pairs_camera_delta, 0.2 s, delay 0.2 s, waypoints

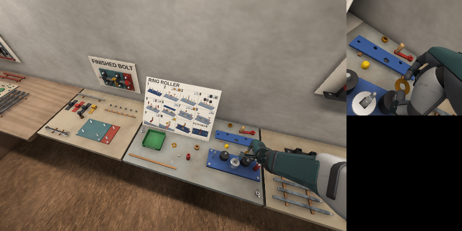R 351 183 719, -7 58 81, 47 -70 54, 14, tips 17 26 107, 17 66 108, 7 45 64. Base. Head 66 49. Camera 774, 0 -66 -75

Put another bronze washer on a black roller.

position x=+14 y=+23 z=+20 rotation rx=-0.1 ry=+0.6 rz=+0.8 grip=-14 thumb thumb_x=+0 thumb_y=+2 thumb_z=-1 index index_x=+0 index_y=-4 index_z=-1 middle middle_x=+0 middle_y=+0 middle_z=+0 | base forward=+1 left=+0 turn_left=+0.0 | head pan=-0.2 tilt=+0.0
